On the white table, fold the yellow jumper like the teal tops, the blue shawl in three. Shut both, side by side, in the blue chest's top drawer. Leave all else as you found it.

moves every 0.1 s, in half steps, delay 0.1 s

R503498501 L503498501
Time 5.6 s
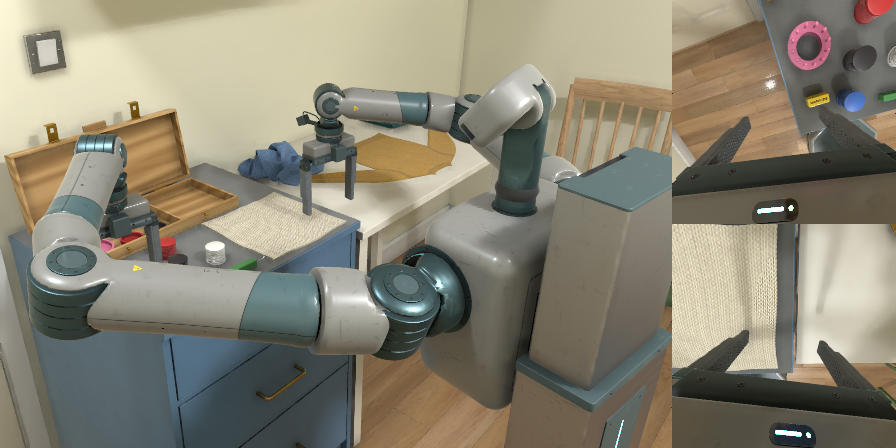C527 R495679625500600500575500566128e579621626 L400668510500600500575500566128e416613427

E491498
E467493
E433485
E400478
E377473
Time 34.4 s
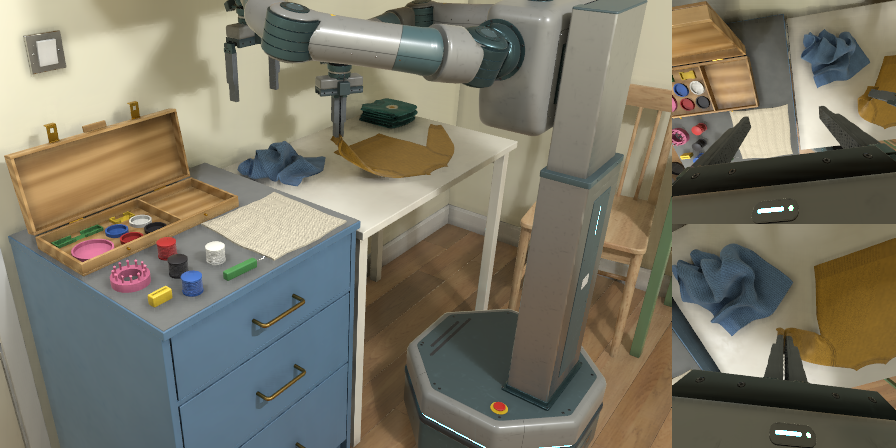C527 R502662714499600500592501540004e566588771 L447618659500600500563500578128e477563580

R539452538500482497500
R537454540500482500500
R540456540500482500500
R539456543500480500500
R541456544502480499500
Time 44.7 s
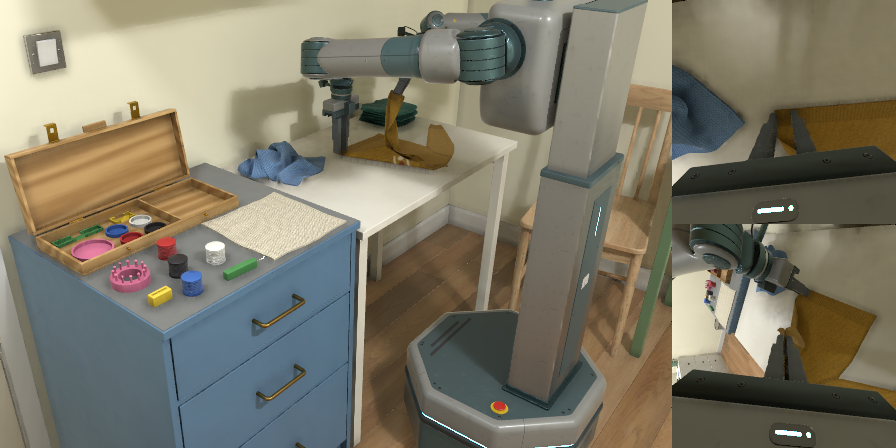C527 R547648763455570445524569568004e661602813 L503693754500600500563500578025e489599674

L500512497
L500498497
hold
hold
hold
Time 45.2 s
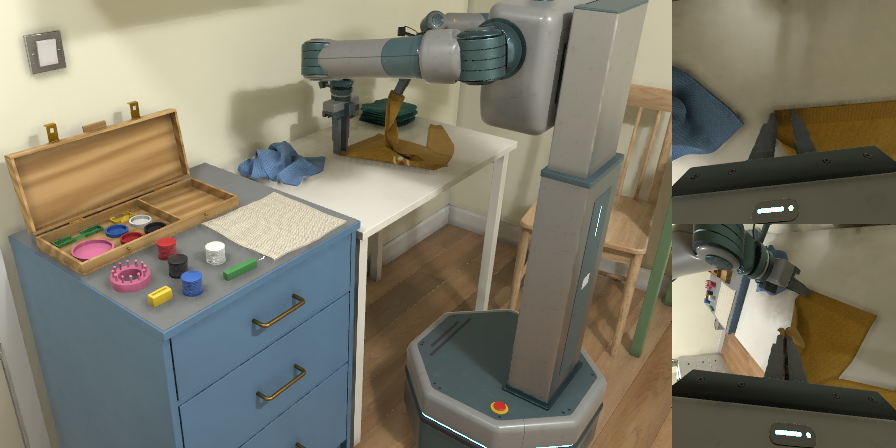C527 R546648763456570445524569568004e661602812 L503693754500600500563500578025e489599674

hold
hold
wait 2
L500502497
L502502499502500499495
L502504499
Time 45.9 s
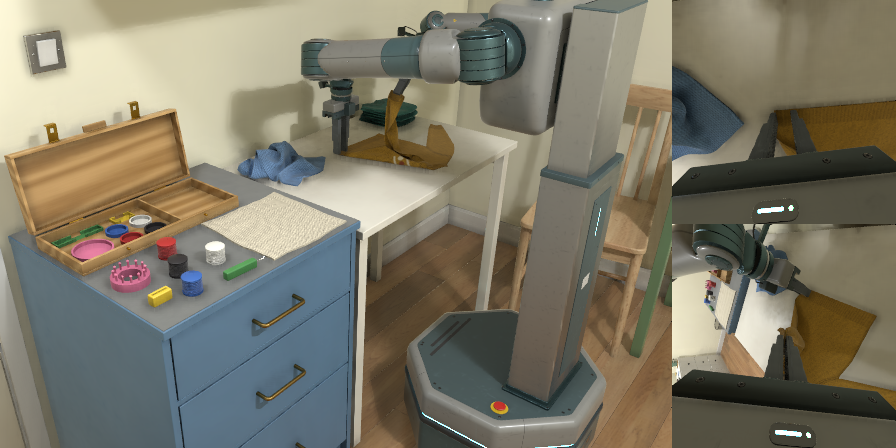C527 R547648763455570445524569568004e661602813 L503693754500600500563500578023e489599674

L503504500500500500490
L503504500
L504504502500500500497
L504504502
L504504502500500500497
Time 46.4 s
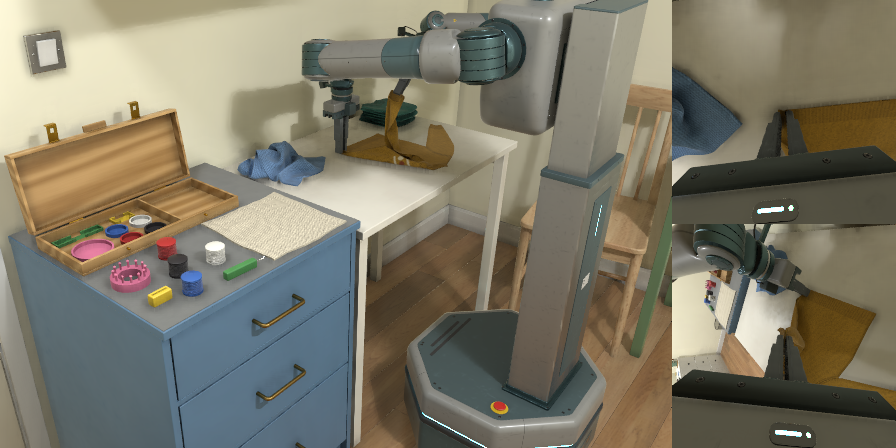C527 R547648763455570445524569568004e661602812 L503693755500600500563500578010e490600674

L506504501
L506504501500500500495
hold
L503504500
hold
hold
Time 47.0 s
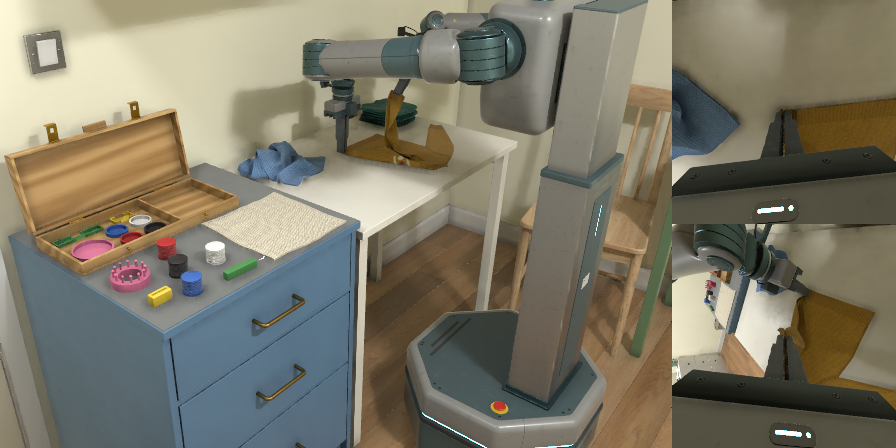C527 R547648763455570445524569568004e661602812 L504693756500600500563500578004e490600675

hold
L502496499
L503488500
L505476503
L508468507
L514464512
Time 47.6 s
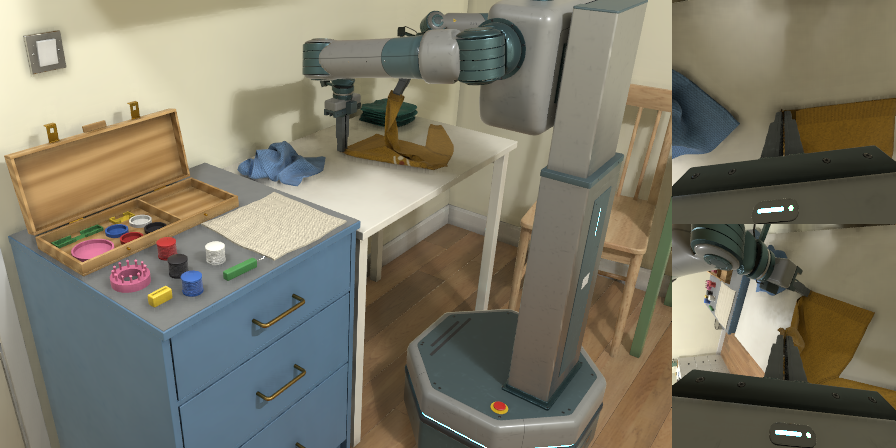C527 R546648763456570445524569568004e661602813 L504691756500600500563500578004e490598675

L518466516
L522476521
L523486522
L524496524
L527504524
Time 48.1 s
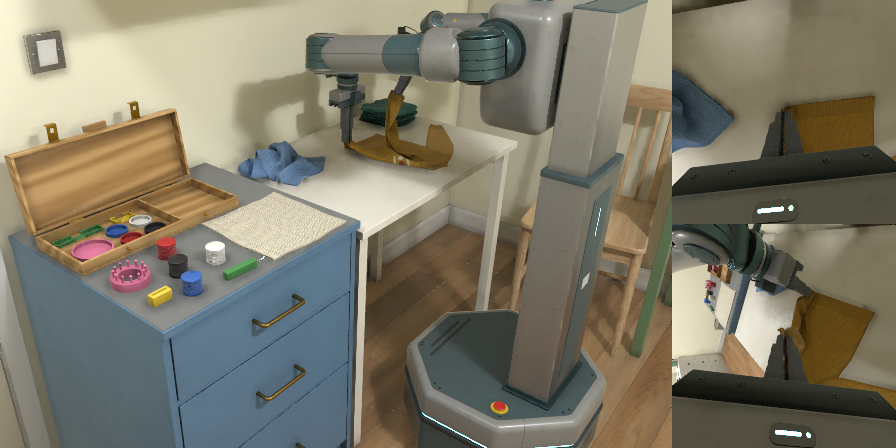C527 R547648763455570445524569568004e661602813 L509686761500600500563500578004e494597680

L527510524
L523514522
L518514516
L513514510
L508508504
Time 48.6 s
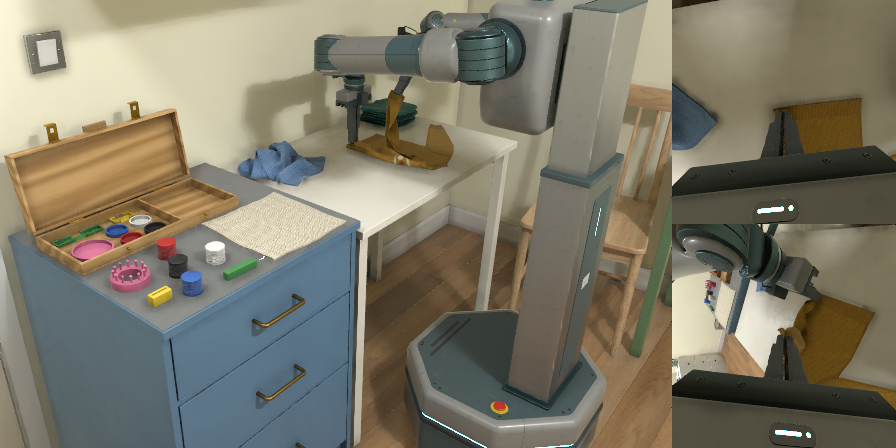C527 R547648763455570445524569568004e661602813 L514688766500600500563500578004e498599685

L503504500
hold
hold
hold
L498498494e503496507
L494500489500500500510
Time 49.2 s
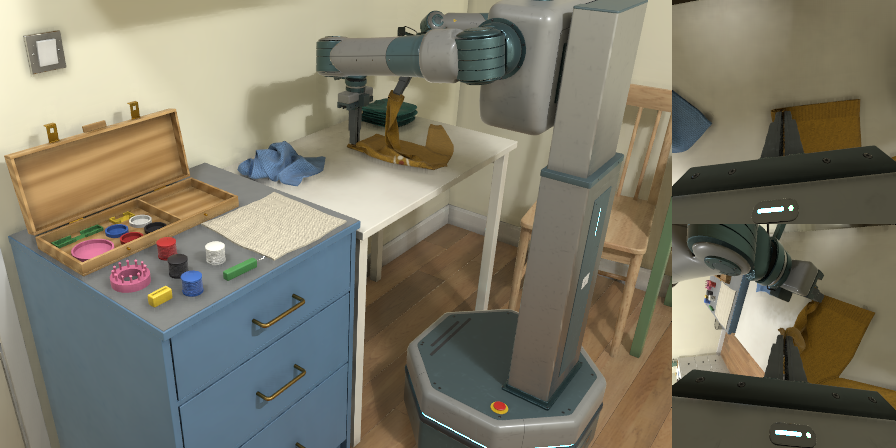C527 R547648763455570445524569568004e661602812 L514690767500600500563500578004e499600685

L493500488498500501505
L494500489498500501519
L499494498
L504490505500500500523
L507484505
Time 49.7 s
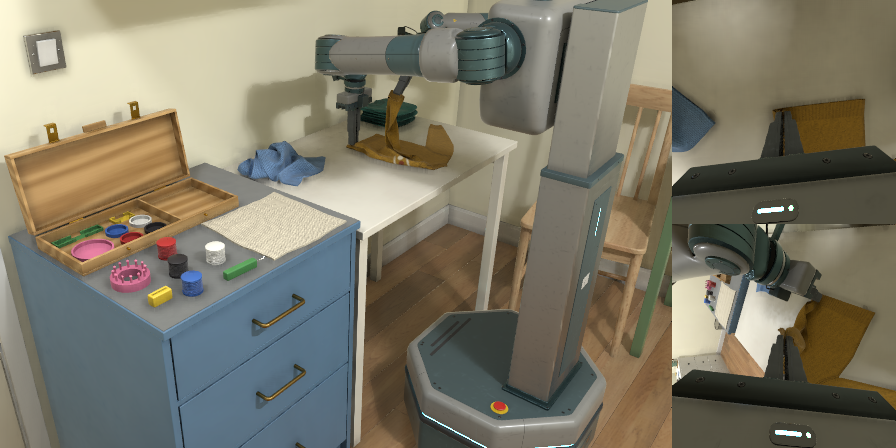C527 R546648763456570445524569568004e661602812 L513690766500600499563501578027e498599685

L504482502
L503480500
L502480499
L502480499
L502480499
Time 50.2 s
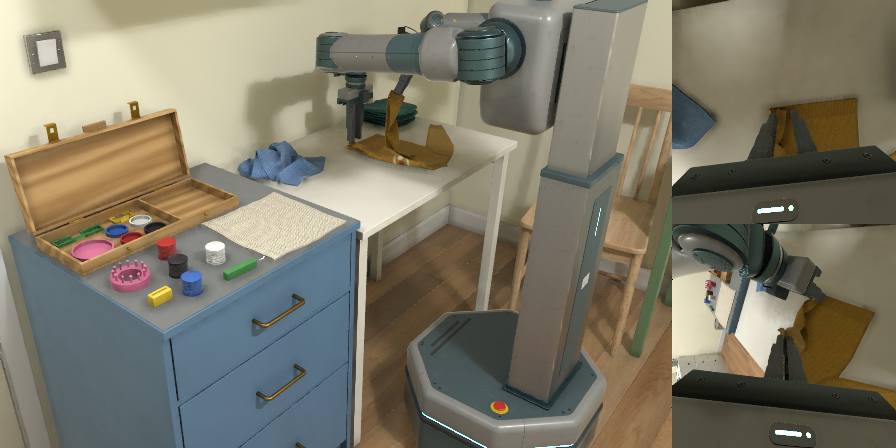C527 R547648763455570445524569568004e661602812 L514686767500600499563501578027e498597686

L502478499
L502478499
L500480497
L500484497
hold
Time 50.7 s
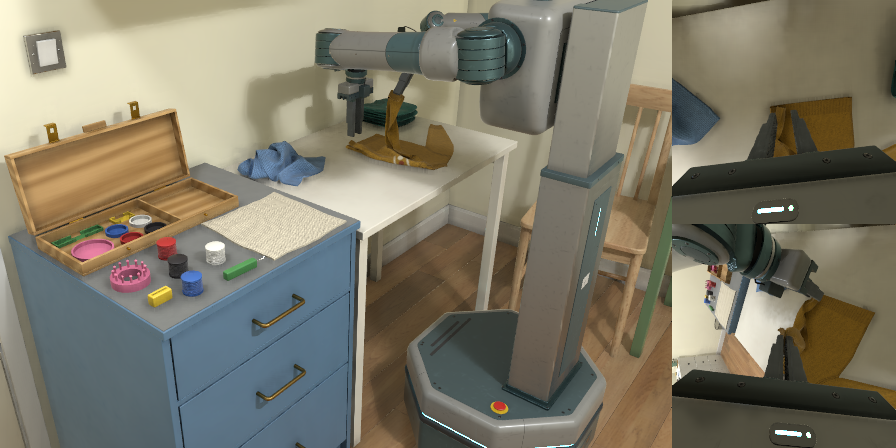C527 R547648763455570445524569568004e661602812 L514682767500600499563501578027e498594686

hold
L500496497
hold
hold
L494484489
R500498497502500499500 L487470477
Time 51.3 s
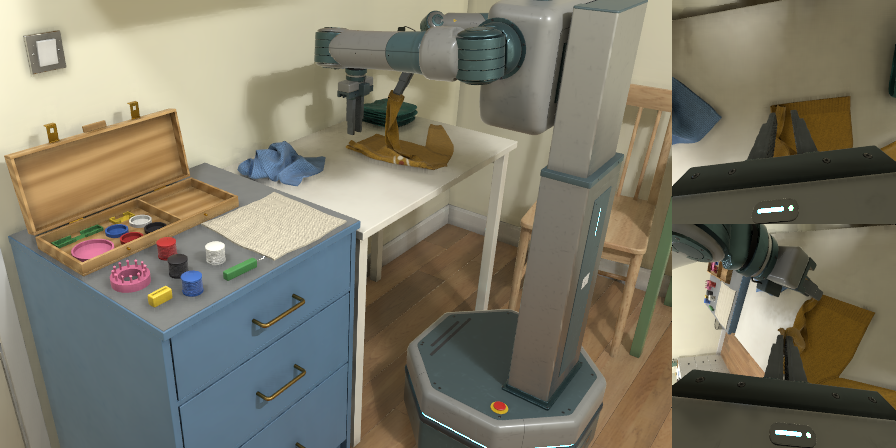C527 R547648763455570445524569568004e661602812 L514681767500600499563501578027e498594685

R497498497502502496500 L476450463
L471440451e461460454
R496498495503502495500 L465432444e457454447
L465434441e459456446
R498498494505502496500 L465440438500500500500e459462443
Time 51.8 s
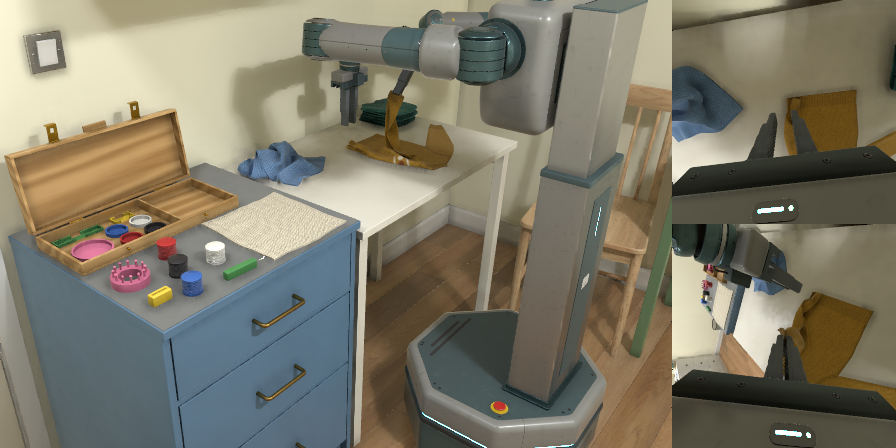C527 R546648763457573446527567569004e659601813 L507668757500600500563500578027e488585675

R497498493503504495500 L464448436
R494496492504506492500 L462452433
R493498488505508491500 L460458432
R490500485504510489500 L461462429
R488500482506510488500 L461466426
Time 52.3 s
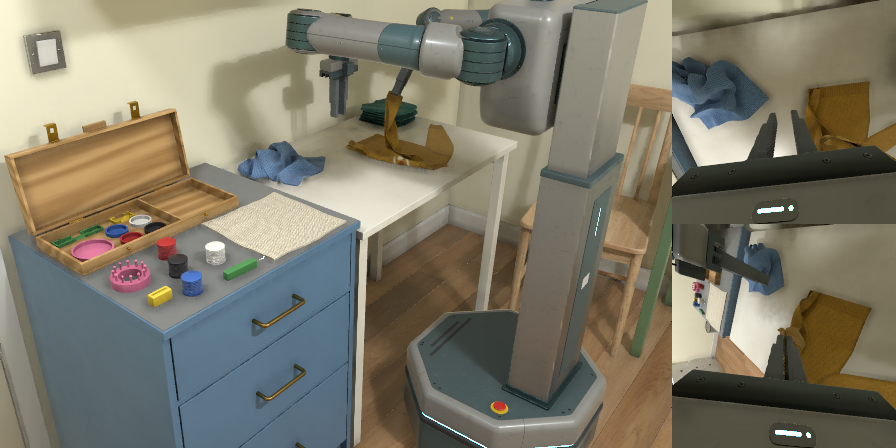C527 R545648761459577451535563570004e655599813 L499658742499600501563500578027e480578660

R484500477506510488500 L460468422e470480424
R482500471506510488500 L459470420e473482424
R479500468504510486500 L458472419e475484420
R477502465504510486500 L459474417e479484422
R473502463506510488500 L459474417
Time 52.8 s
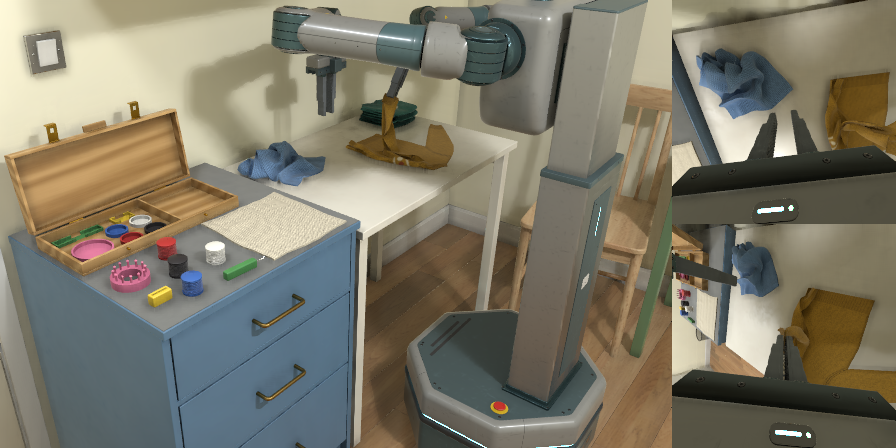C527 R540648755464582457546556569004e645597813 L489651725499600500563500578027e473574641

R473502463507510487500 L458474416
R473502460507512487500 L459476415
R472502459506512488500 L459476415
R472502459506510488500 L462478415
R470504460506510488500 L462480415
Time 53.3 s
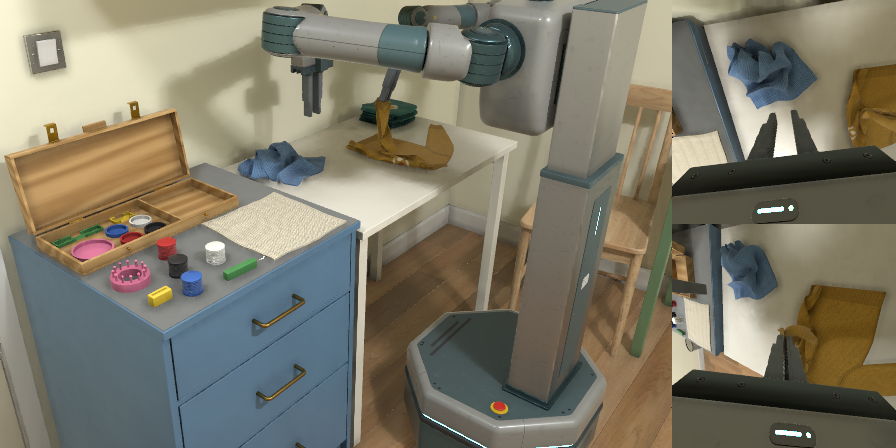C527 R534650747469588463557548567004e629595811 L480646706499600500563500578027e470572622

R471504461504512486500e424484482 L464480416e498492417
R471504461506514488500 L464480416e502490419
R471506461507516487500 L464480416
R470510460507518487500 L466482417
R469516461507520487500 L468482415
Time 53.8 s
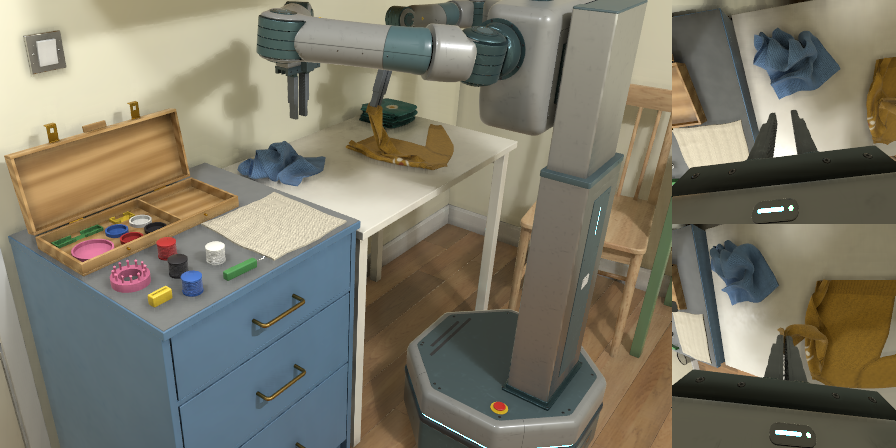C527 R527651739474592470567539563004e616593808 L472643689499600500563500578027e471570606

R467518459507522487500 L468482415
R466520458507522487500 L468482415
R465524456507522487500 L471482416
R464528455507522487500 L471484416e519500428
R462530456507522487500 L472484414e522500426
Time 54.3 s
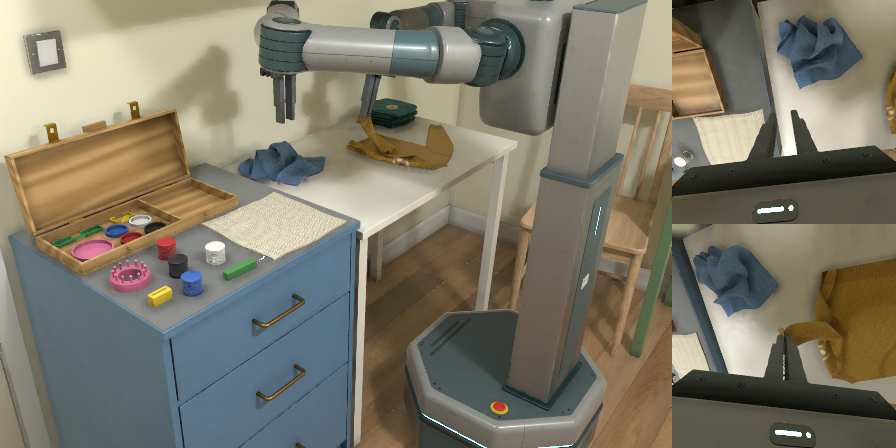C527 R518657728481596479582527551004e595592798 L464639668499600501563500578027e475571584

R462530453507520487500 L474486413e523504430
R464530455506520488500 L475486415e524508434
R469526461505518491500 L479488429e521506447
R476522470504514492500 L485490446e517504461
R486510483 L493494469
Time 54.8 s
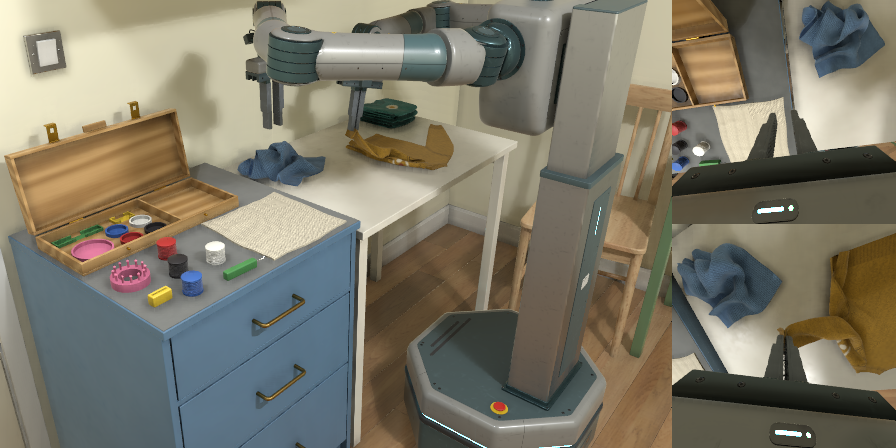C527 R510663719488598486591516539004e581593787 L458637651500600500563500578027e480572569

R495502494502504499500 L498496488500500500500
hold
R503498500 L503496500
hold
hold
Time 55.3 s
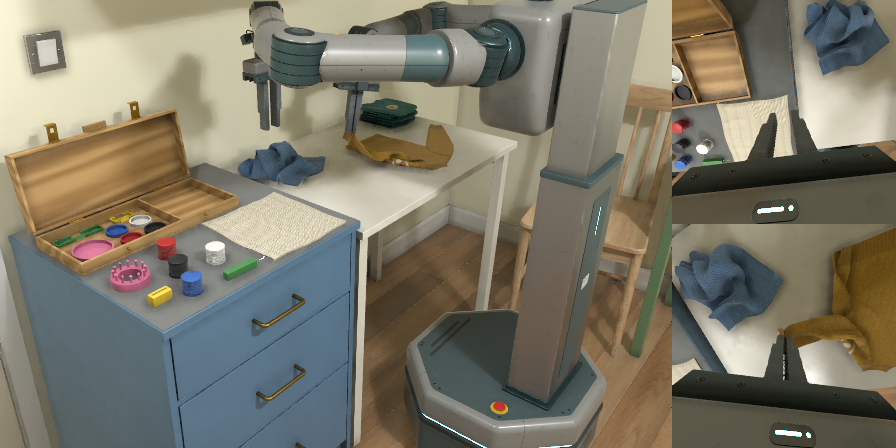C527 R509664718489598487591515538004e579594785 L457636649500600500563500578027e481572567

hold
R504498502 L504498502
R505498503 L505498503
hold
hold
hold
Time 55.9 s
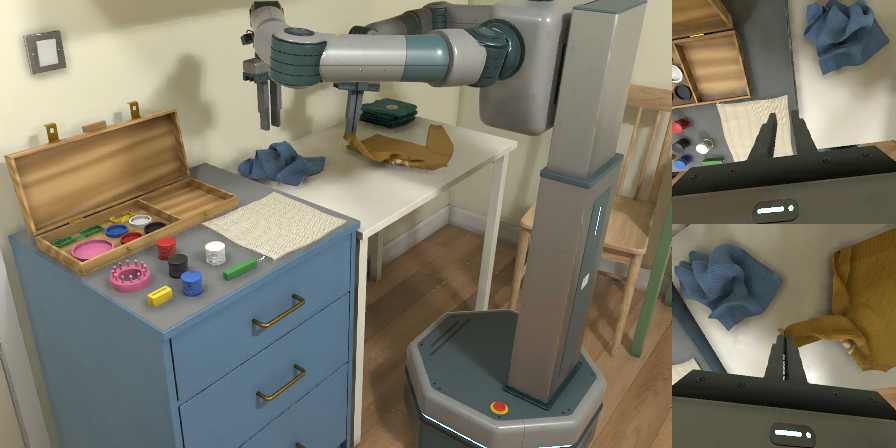C527 R510664718489598487591515538004e579594785 L458636650500600500563500578027e481572567

hold
R496504495502502499500
R487508490502504496500
R478516482503506495500
R470520475506510495500
R466524471506510495500
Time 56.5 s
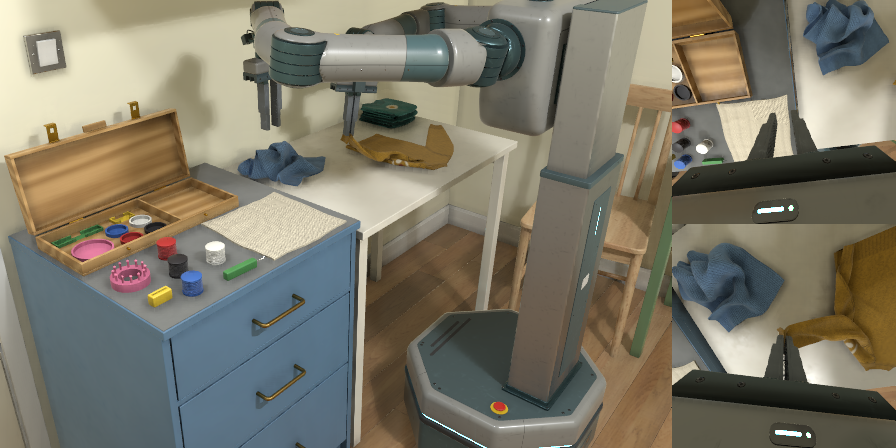C527 R507666716491599488593512536004e574594780 L458636650500600500563500578027e481572567

R466524471506512495500
R465526472506512495500 L504496502
R466526474506510495500
R466528474506510495500
R467528472506510495500
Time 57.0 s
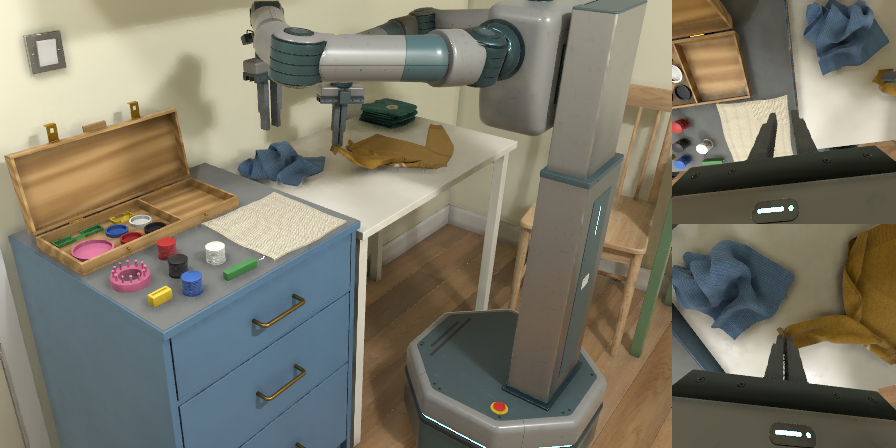C527 R498672710495600494596506528004e565597768 L458636650500600500563500578027e481572568

R467528472505508496500
R467528472506508498500
R466530474506508498500
R467530475506508498500
R472524479503506497500
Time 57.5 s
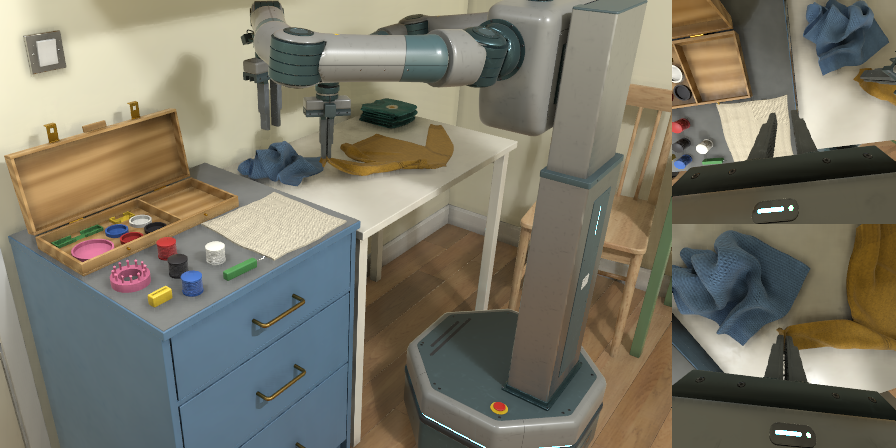C527 R490680704499600498598501522003e557600755 L458636650500600500563500578027e481572568

R481518482502506499500
R490508490503504500500
hold
hold
R503498500
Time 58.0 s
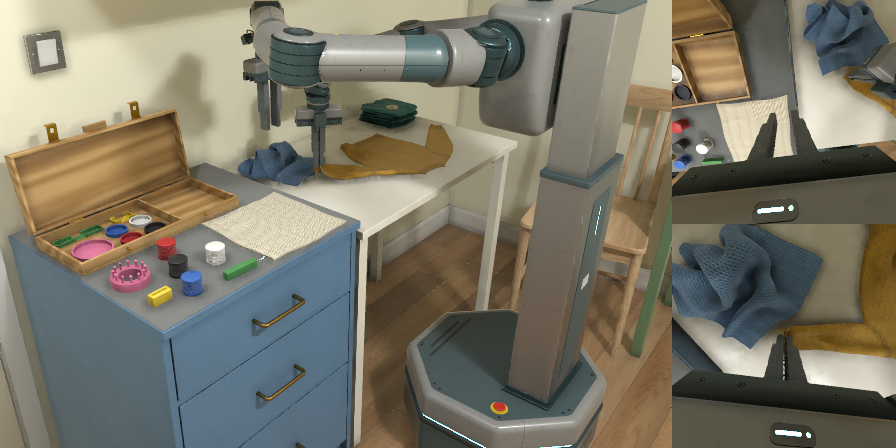C527 R486683701500600500598500519003e555601749 L458636650500600500563500578027e481572568

hold
R504498502500498500500
R508494504500492500500
R516488507500484500500
R526482513498474501500
R535480521497466500500
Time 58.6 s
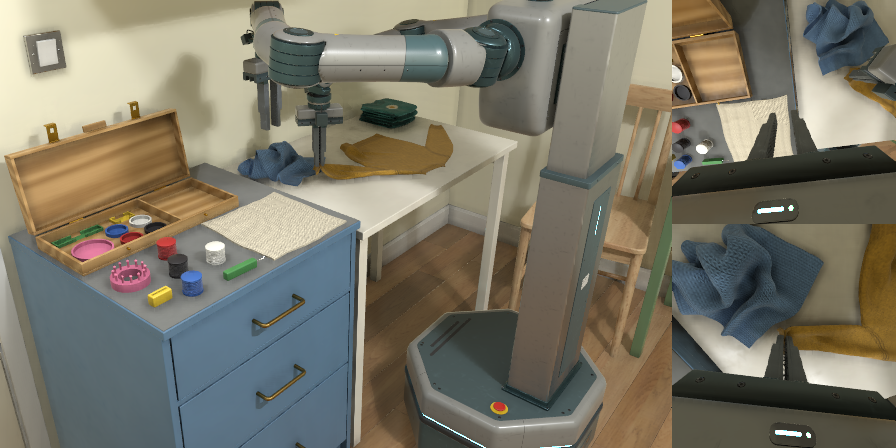C527 R488682702500600500597500525003e556600752 L458636650500600501563500578027e481572568

R538482526499462498500
R540486527499460498500
R539492530500460500500
R539496533500460500500
R540498537502458499500
